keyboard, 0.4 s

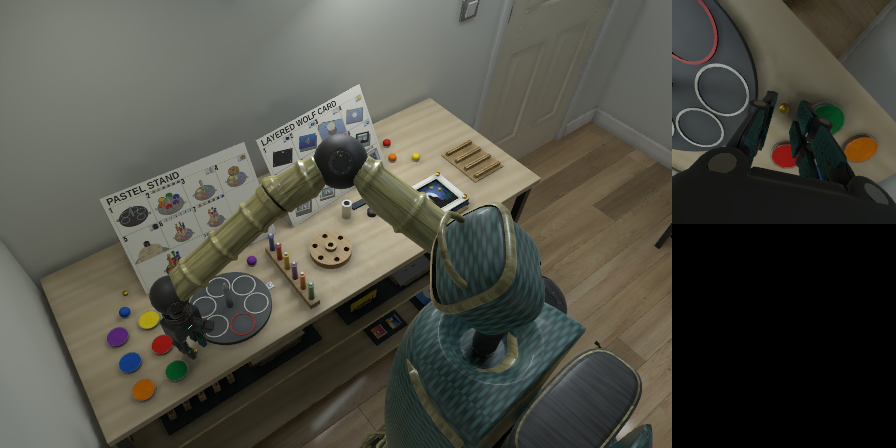R -365 1213 635, 1 100 0, -53 0 -85, 28. Base. Camera 1257, 0 76 65, 100 0 0

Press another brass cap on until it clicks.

> f19 x6
